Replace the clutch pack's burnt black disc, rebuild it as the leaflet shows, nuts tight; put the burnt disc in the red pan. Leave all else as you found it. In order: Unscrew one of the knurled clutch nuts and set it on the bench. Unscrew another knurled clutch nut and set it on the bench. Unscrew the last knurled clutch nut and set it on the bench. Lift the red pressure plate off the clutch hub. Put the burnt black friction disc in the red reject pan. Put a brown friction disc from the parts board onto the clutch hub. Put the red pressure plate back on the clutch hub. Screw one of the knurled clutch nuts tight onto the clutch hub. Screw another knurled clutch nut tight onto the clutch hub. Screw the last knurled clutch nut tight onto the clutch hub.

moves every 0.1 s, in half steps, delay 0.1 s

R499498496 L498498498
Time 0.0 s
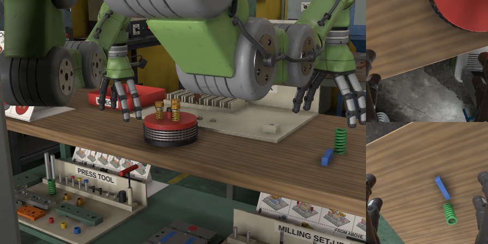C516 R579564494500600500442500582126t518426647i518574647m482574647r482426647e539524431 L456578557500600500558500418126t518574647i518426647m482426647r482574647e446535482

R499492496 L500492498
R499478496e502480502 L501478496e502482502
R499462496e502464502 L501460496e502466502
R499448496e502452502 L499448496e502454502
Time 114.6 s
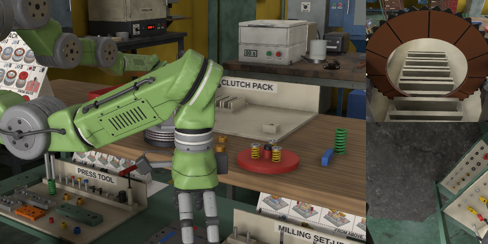C516 R505594420500600500489500599126t518411637i518589637m482589637r482411637e436556444 L520578645582518445444500417126t519578643i518421643m482421643r482580643e432545615

Li500526508
Lt499486505
hold
Lt499473507i500545508m500545508r500453508
Lt499455507i500571502m500571502r500427502
L499492496t499451506i500576500m500575500r500423500
Re502498500 L499482496m500576499r500423499e499508496
L498478498e499508496
Re502498500 Le500506498
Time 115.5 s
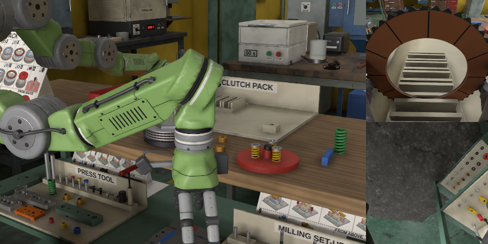C516 R505594420500600500489500599126t518411637i518589637m482589637r482411637e436556444 L520577645581518445444500417126t520577644i518423643m482422643r482578643e431546614

L499492496
L499496496
hold
R498496498e502498500 L498494498e502494500
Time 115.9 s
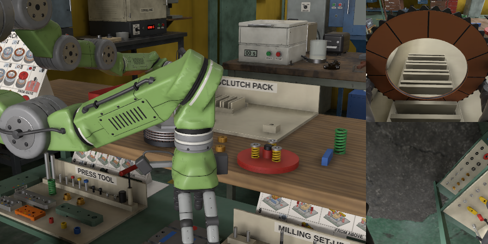C516 R505594420500600500489500599126t518411637i518589637m482589637r482411637e436555445 L520576645582518445444500417126t520577643i518423643m482422643r482578643e431546614

R498486498e502488500 L499484496e502484500
R498472498e502474500 L499468496e502474500
R498458498e504462499 L499454496e502468500
R496458497e502462498 L498454498e502466500
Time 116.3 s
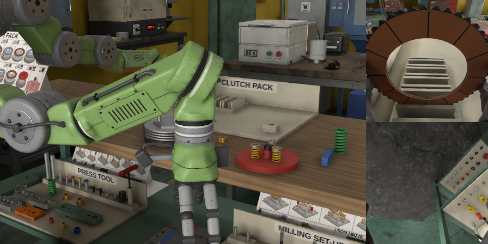C516 R505589420500600500489500599126t518411637i518589637m482589637r482411637e436551444 L520571645582518445444500417126t520577643i518423643m482422643r482578643e431542613

R498464498e502464500 L498460498e502466502
R498468498e502468500 L498464498e502466502
R498466498e502468500 L496462497e502466500
R498466498e502466500 L496462497e502464500
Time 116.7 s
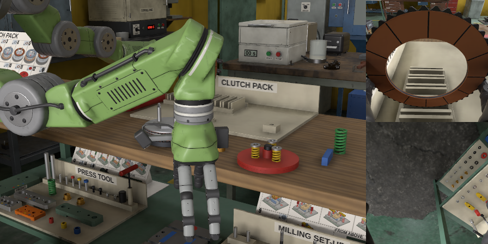C516 R505582419500600500489500599126t518411637i518589637m482589637r482411637e436543444 L520563644582518445444500417126t520577643i518423643m482422643r482578643e431535613

R496466497e502466500 L496462497t498451505i501575499m501575499r501424499e502464500
R496464497e502466500 L496462497i501575499m501575499r501424499e502464502
R496466497e502466500 L497462495i501575499m501575499r501425499e502466500
R498464498e502464500 L499460496i501575499m501575499r501424499e502464500
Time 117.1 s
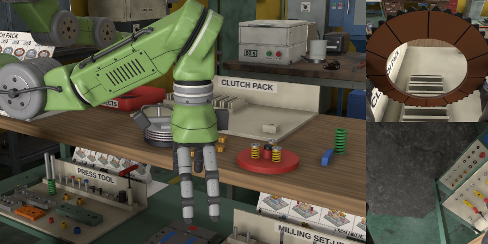C516 R505575419500600500489500599126t518411637i518589637m482589637r482411637e436538444 L520557645582518445444500417126t520577643i518423643m482422643r482578643e431530613

R498464498e502464500 L498460498t498451506i502574500m501575499r502424499e504462503
R498466498e502466500 L498462498i502574500m502575499r502424499e502462502
R498466498e502466500 L496464497i502574500m502575499r502424499e502464502
R498464498e502466500 L496462497i502574500m502575500r502425500e502464500
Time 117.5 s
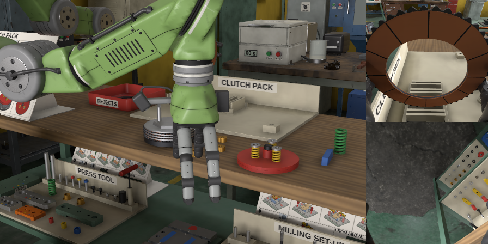C516 R505567420500600500489500599126t518411637i518589637m482589637r482411637e436529444 L520549645582518445444500417126t520577643i518423643m482422643r482578643e431520613

R498466498e502468500 L496464497i502574500m502575500r502425500e502464500
R496478497e500474500 L497474495i502574500m502575500r502425500e502466502
Re500486502 Li502574500m502575500r502425500e502480502
Li502574500m502575500r502425500
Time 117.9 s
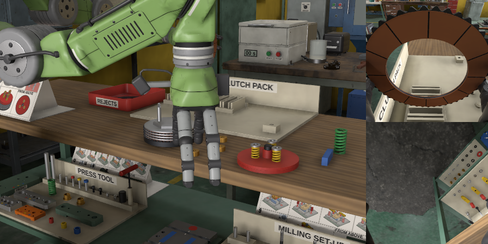C516 R505563419500600500489500599126t518411637i518589637m482589637r482411637e436524445 L520544644582518445444500417126t520577643i518423643m482422643r482578643e431514614

L498496498i502574500m502575500r502425500
Li502574500m502575500r502425500
R498498498 Li502574500m502575500r502425500
L495496487504500501500i502574500m502575500r502425500
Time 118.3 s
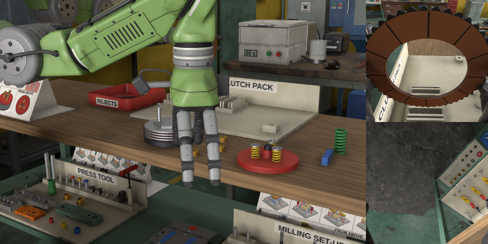C516 R505563420500600500489500599126t518411637i518589637m482589637r482411637e436524445 L520544644582518445444500417126t520577643i518423643m482422643r482578643e431514614

L487500463517502508500t497450506i502574500m502575500r502425500
L479506432529504516500i502574500m502575500r502425500
L473508404540506523500i502574500m502575500r502425500e468552401
L468508387548508526500i502574500m502575500r502425500
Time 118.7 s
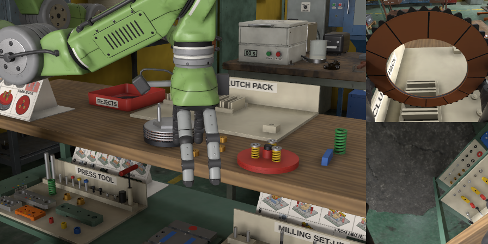C516 R505563420500600500489500599126t518411637i518589637m482589637r482411637e436524445 L517547633578536449442509419126t519577643i518423643m482422643r482578643e426522600

L468510381550512527500i502574500m502575500r502425500
L470512381549514529500i502574500m502575500r502425500
L469514383547516530500i502574500m502575500r502425500
L469514385546518532500i503574500m503575500r503425500
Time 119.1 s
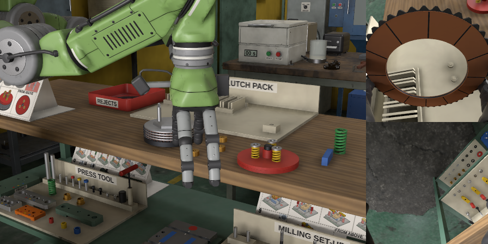C516 R505563419500600500489500599126t518411637i518589637m482589637r482411637e436524445 L510550609564566462433524430126t519577643i518423643m482422643r482578643e419528578

L469514385544520534500i503574500m503575500r503425500
L469514383544522534500i503574500m503575500r503425500
L470516381542522535500i503574500m503575500r503425500
L470516381539524537500i503574500m503575500r503425500e496496452
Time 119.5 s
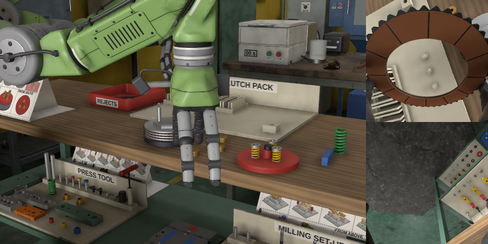C516 R505563419500600500489500599126t518411637i518589637m482589637r482411637e436524445 L503554586542588480419527448126t519577643i518423643m482422643r482578643e415528564

L471516384539524539500i503574500m503575500r503425500e505490458
L471518386538524541500i503574500m503575500r503425500e514486462
L471520386536524542500i503574500m503575500r503425500e526484465
L472520392530524541500i503574500m503575500r503425500
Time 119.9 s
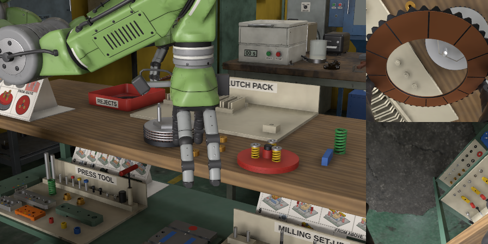C516 R505563419500600500489500599126t518411637i518589637m482589637r482411637e436523445 L496559564515599501406514469126t519577643i518423643m482422643r482578643e416527555

L477514407525520536500i503574500m503575500r503425500
L481510433517516526500i503574500m503575500r503425500
L489504465508508512500i503574500m503575500r503425500
L494500491501502504500i503574500m503575500r503426500
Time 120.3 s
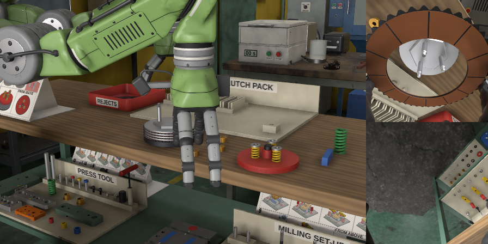C516 R505563419500600500489500599126t518411637i518589637m482589637r482411637e436523445 L492561549497599515402500480126t519577643i518423643m482422643r482578643e420521550

Li503574500m503575500r503426500
Li503574500m503575500r503426500
L496506507t497455507i503566503m503567503r503433503
Re502498500 L494522521502500500500t497463507i503555506m503556506r503445506e497528504
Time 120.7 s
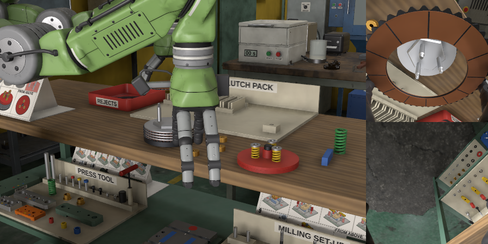C516 R505563419500600500489500599126t518411637i518589637m482589637r482411637e436523445 L492562550497599514402500480126t519577643i518423643m482422643r482578643e420521550

L490542537504500501500t497469507i503545508m503546508r503455508
L486562546506500501500t497473507i503539508m503540508r503461508
Re502496500 L487568544506500499500t497476507i503535508m503536508r503465508e482542508
L490568529t497478507i503533509m503533508r503467508
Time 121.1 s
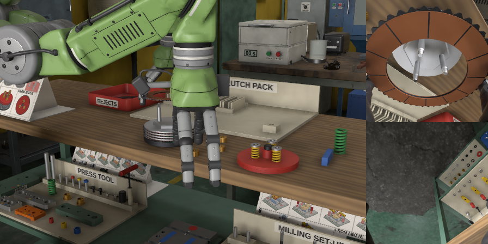C516 R505563419500600500489500599126t518411637i518589637m482589637r482411637e436523445 L490573558496598518402500480126t518578643i518422643m482421643r482579643e418530552

L495562513t498479507i503531508m503531508r503469508
L497556504i503529508m503530508r503470508
L498548500t498480506i503528508m503529508r503471508
L498534500i503527508m503528508r503472508
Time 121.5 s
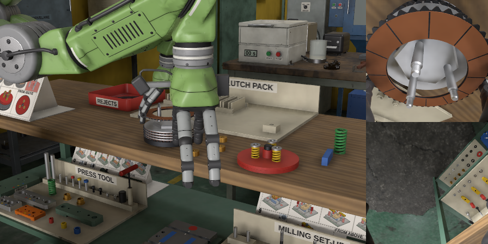C516 R505563419500600500489500599126t518411637i518589637m482589637r482411637e436523445 L490586560496598518402500480126t517579643i518422643m482421643r482579643e416536552

L498522500t498481506i503527508m503527508r503472508
L498516500t498482506i503526508m503526508r503474508
L498516502i503525508m503526508r503474508
L498510502t499481506i503526508m503526507r503474508
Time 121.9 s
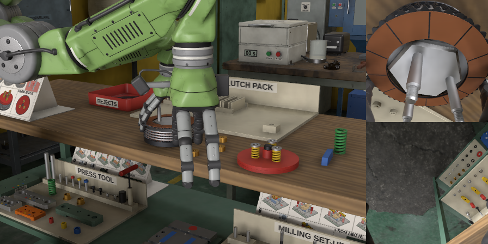C516 R505563419500600500489500599126t518411637i518589637m482589637r482411637e436523445 L490590560496598518402500480126t517579643i518421643m482421643r482579643e416538552

L498504502i503526508m503526507r503474508
Li502526508m502526507r502474508
Li502526508m502525508r502473508
L498498502i502526508m502525508r502473508
Li502526508m502525508r502474508
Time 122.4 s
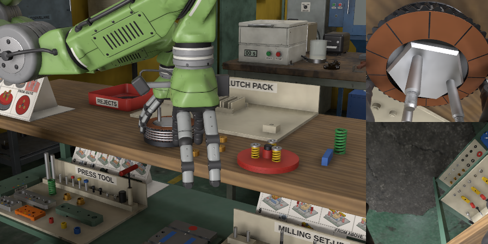C516 R505563419500600500489500599126t518411637i518589637m482589637r482411637e436523445 L490590560497598518402500480126t517579643i518421643m482421643r482580643e416538552

Li502526508m502526508r502474508
Li502526508m502526507r502474508
L498498502i502526508m502525507r502474508
Li502526508m502525507r502474508
Lt499481506i502526508m502525507r502474508
Li502526508m502525507r502474508
L498500502t500485506i501521507m501520507r501479507
Lt500494502i500508503m500507503r500492503
Lt500501500i500499500m500499500r500501500
Lt499501499i500499499m500499499r500501499
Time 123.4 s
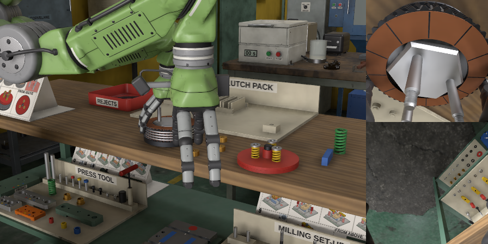C516 R505563419500600500489500599126t518411637i518589637m482589637r482411637e436523445 L490590560497598518402500480126t518580642i518419642m482420643r482581642e416538552

Lt499502499i500499499m500499499r500502499
Lt499502498i500499498m500498498r500502498
Lt500506495i500495496m500495496r500505496
Lt501510493i500490494m500491494r500508494
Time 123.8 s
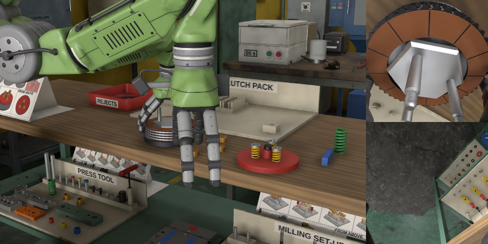C516 R505563419500600500489500599126t518411637i518589637m482589637r482411637e436523445 L490590560497598518402500480126t517583640i518417640m482417641r482583640e416538552

Lt501508495i500492495
Lt501504498r500505497
hold
Li500499500
L498498500
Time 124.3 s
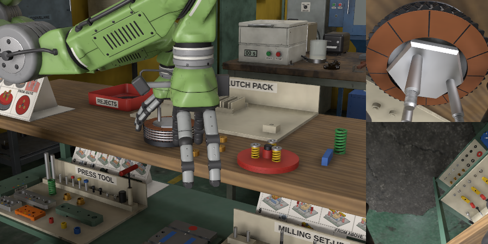C516 R505563419500600500489500599126t518411637i518589637m482589637r482411637e436523445 L490590560497598518402500480126t518591635i518409635m482410636r482591636e416538552

L498490502
L498480502
L498474502
L498470500
